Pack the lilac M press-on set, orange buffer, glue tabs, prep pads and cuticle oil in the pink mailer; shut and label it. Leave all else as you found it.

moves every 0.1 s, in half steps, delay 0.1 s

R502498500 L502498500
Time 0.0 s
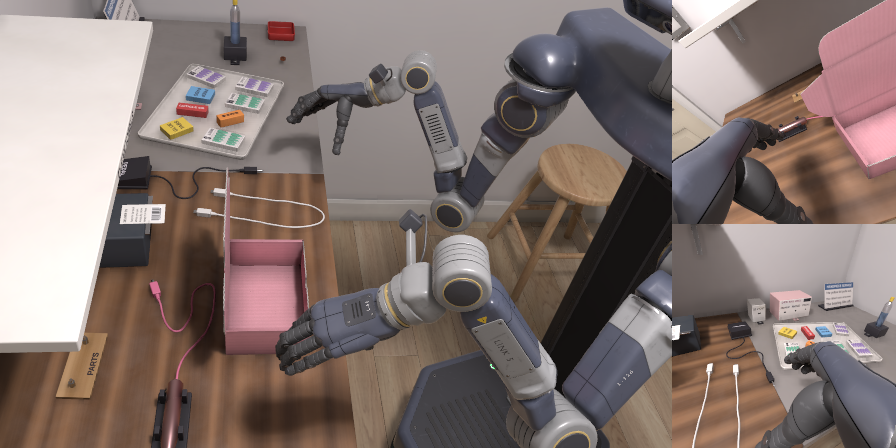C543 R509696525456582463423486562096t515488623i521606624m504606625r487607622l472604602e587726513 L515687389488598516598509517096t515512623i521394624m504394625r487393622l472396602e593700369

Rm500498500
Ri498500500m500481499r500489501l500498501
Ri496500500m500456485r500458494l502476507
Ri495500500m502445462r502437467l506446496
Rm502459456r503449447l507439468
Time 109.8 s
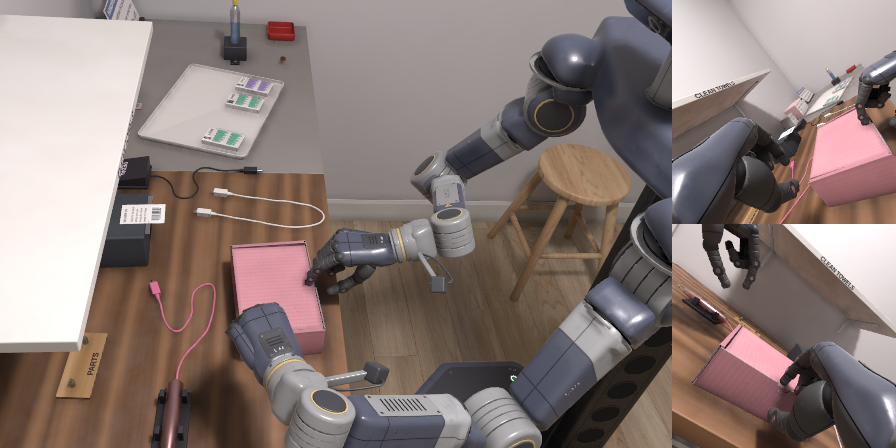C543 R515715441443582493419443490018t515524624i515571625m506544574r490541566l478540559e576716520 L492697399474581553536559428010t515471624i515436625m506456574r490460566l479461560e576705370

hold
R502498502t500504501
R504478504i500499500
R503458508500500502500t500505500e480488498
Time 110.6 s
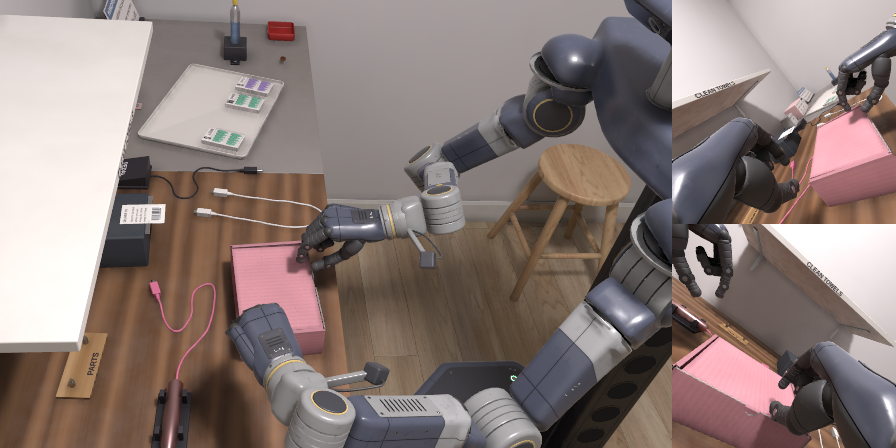C543 R507705447440580493421440490004t516533624i516562624m506544572r490541564l479540558e572713523 L492697399474581553536559428010t515471624i515436625m506456574r490460566l479461560e576705370

R411490552499500510500t499497501i499503501m500500502r500500502e500482540
R409496550497500510500t500496501r500500501l500500501e500484536
R409504548497498510500t500495501e499486528
R408508546497498512500i500501500e496486523
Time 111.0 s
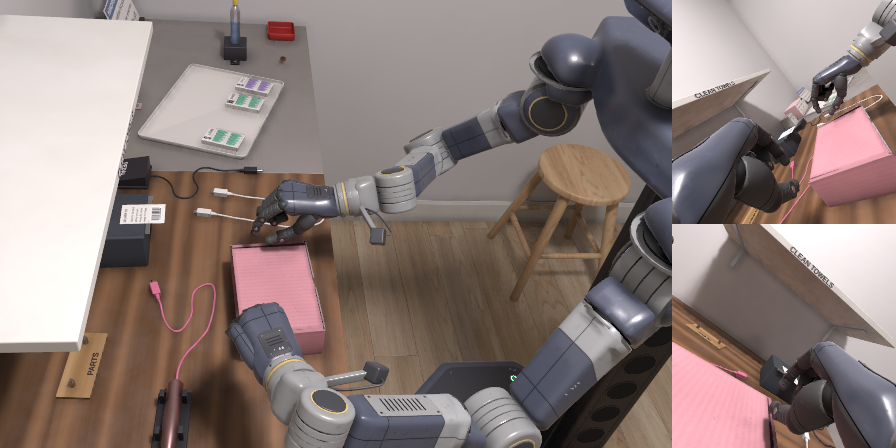C543 R486703459435576492425435491008t515531624i515564625m506543574r490540566l479539559e571709532 L491697399474581553536559428010t515471624i515436625m506456574r490460566l479461560e576705371

R408512546497500512500e494486515
R410516544499500512500e491488507
R410516544497498514500e488490499
R416516541497498514500
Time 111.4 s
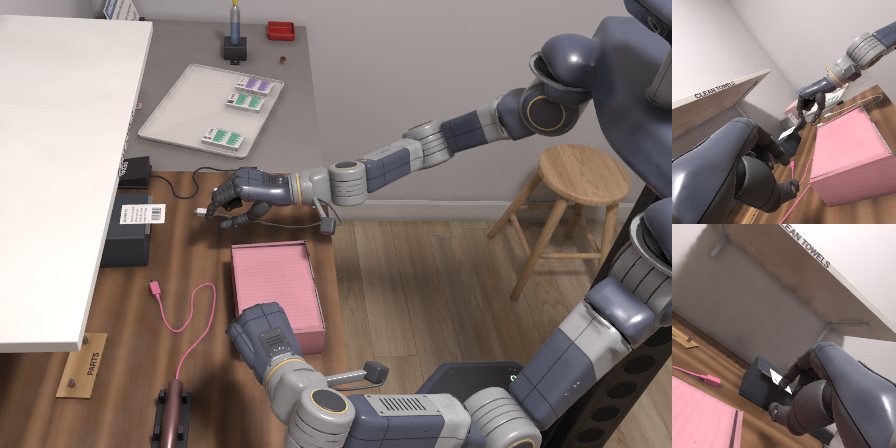C543 R466706469429570491431428491009t515530625i515564625m506544574r490540566l479539560e570706536 L491697399474581553536559428010t515471624i515436625m506456574r490460566l479461560e576705370

R431512533499500510500
R450508521499500508500
R475504511
hold
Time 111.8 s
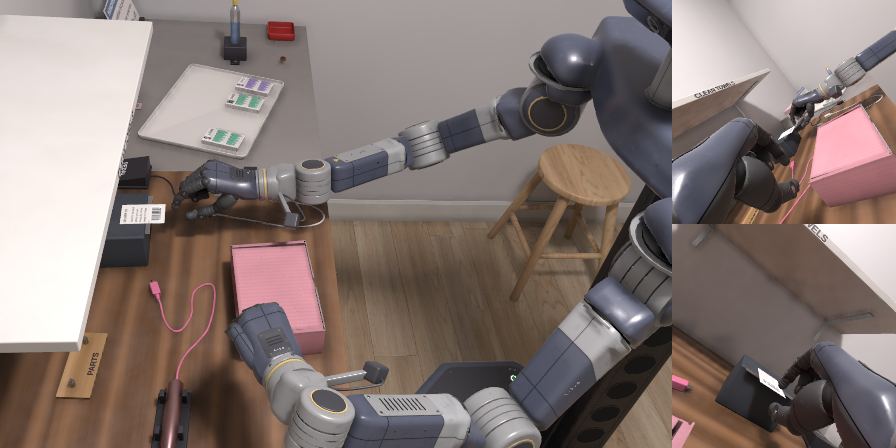C543 R451708475424565490436424491009t515530625i515564625m506544574r490540566l479539560e567705534 L491697399474581553536559428010t515471624i515436625m506456574r490460566l479461560e576705370

hold
hold
hold
R502498498
hold
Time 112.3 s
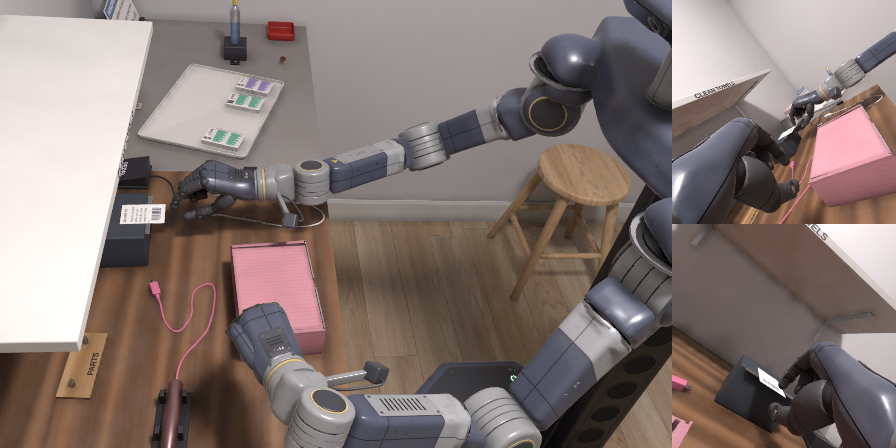C543 R451708475424564490436424491009t515530625i515564625m506544574r490540566l479539560e567705533 L492697399474581553536559428010t515471624i515436625m506456574r490460566l479461560e576705370

hold
hold
R484502498
R467506495
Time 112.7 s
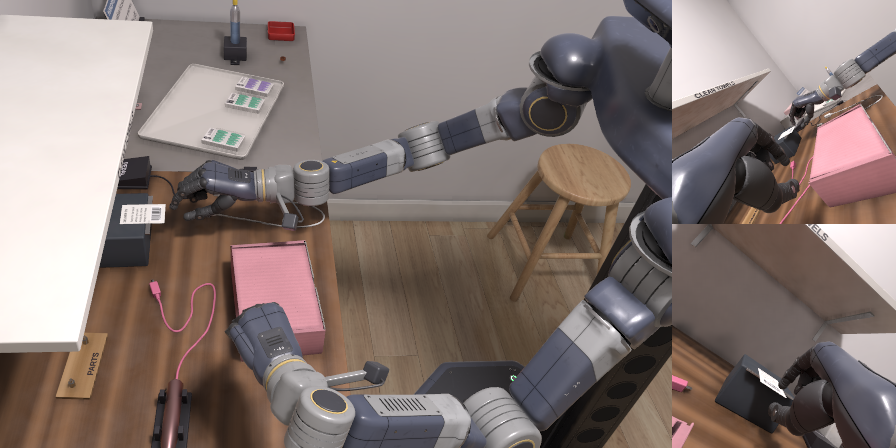C543 R451708475424564490436424491009t515530625i515564625m506544574r490540566l479539560e567705533 L492697399474581553536559428010t515471624i515436625m506456574r490460566l479461560e576705370

R465504494
R469500495
R472498497e476484484
R476498497e478484486
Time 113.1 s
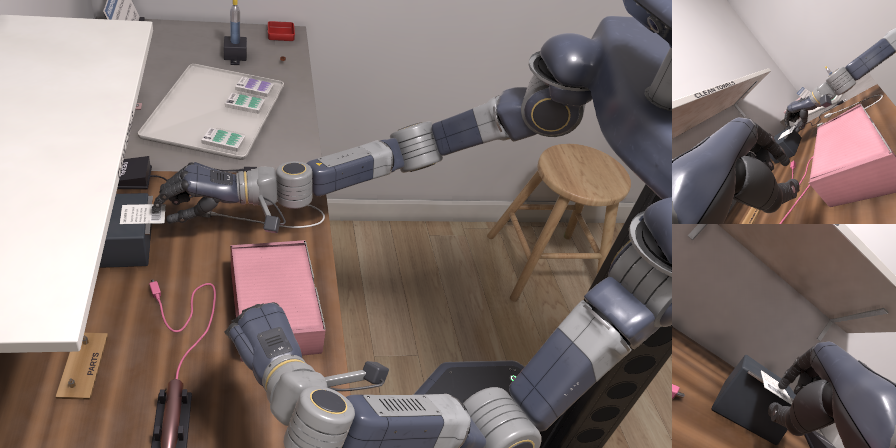C543 R443710474424565490436424491009t515530625i515564625m506544574r490540566l479539560e562703529 L491697399474581553536559428010t515471624i515436625m506456574r490460566l479461560e576705370

R486498499
R498498500
hold
hold
hold
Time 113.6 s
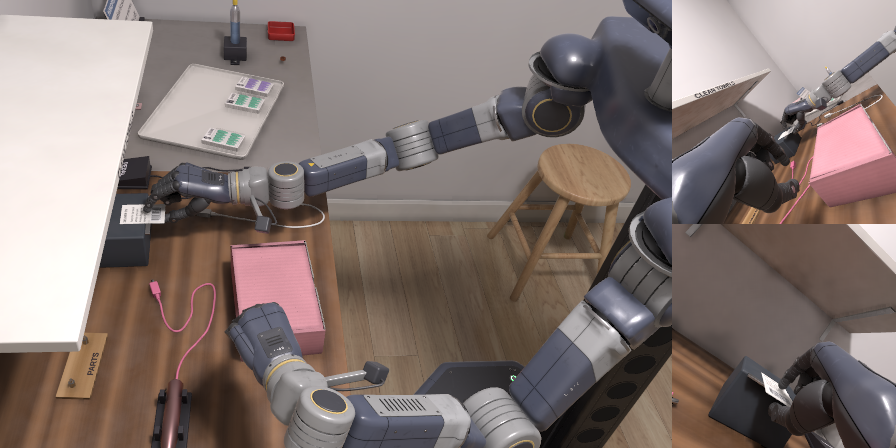C543 R440710474424564490436424491009t515530625i515564625m506544574r490540566l479539560e560701527 L491697399474581553536559428010t515471624i515436625m506456574r490460566l479461560e576705370

hold
R504490500t500506500i500496500
R506484501
R504486502t500506499i500496500
Rt500506499i501496500
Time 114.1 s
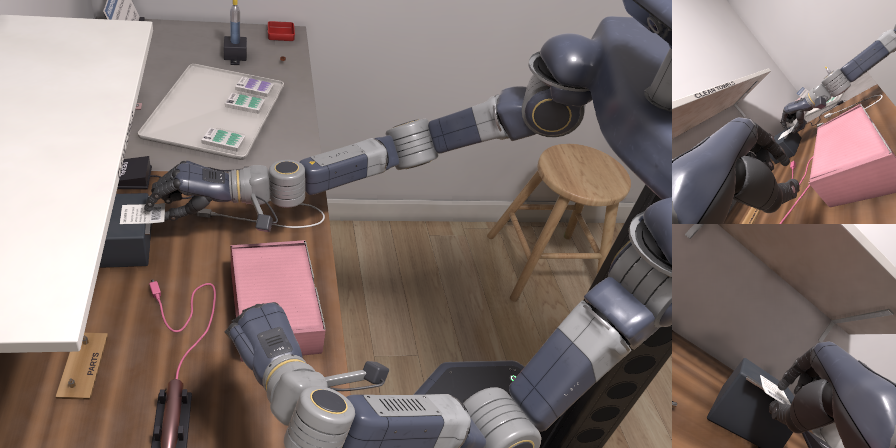C543 R440708473424564490436424491004t515534625i515562625m506544574r490540566l479539560e560700528 L491697399474581553536559428010t515471624i515436625m506456574r490460566l479461560e576705370

Rt500505500i501496500
Rt500503500i501496500
Rt500503500i500496500
Rt500504500i500496500
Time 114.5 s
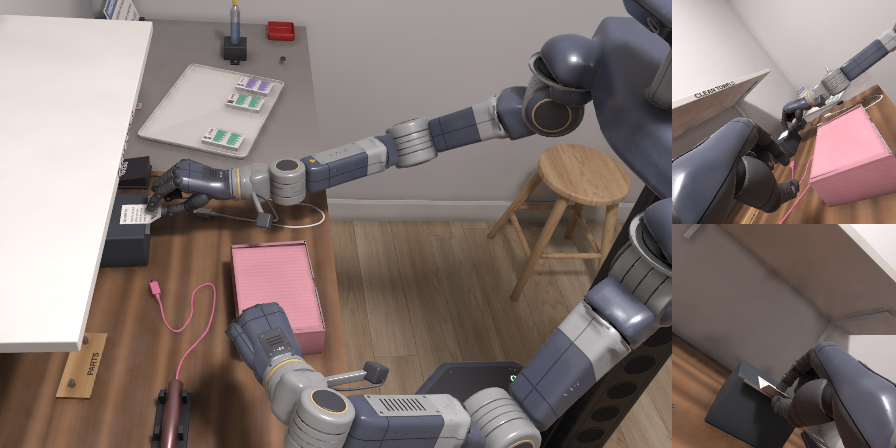C543 R440707474424564490436424491000t515539624i516557625m506544574r490540566l479539560e559700528 L491697399474581553536559428010t515471624i515436625m506456574r490460566l479461560e576705370

Ri500496500
Rt499502500i500496500
Rt500504498i501495498m500500499r500500499l500500499 Li500499500
Rt501508496i502491496m500500497r500500497l500500498 Lt515494500i500492501m500501504r500500501
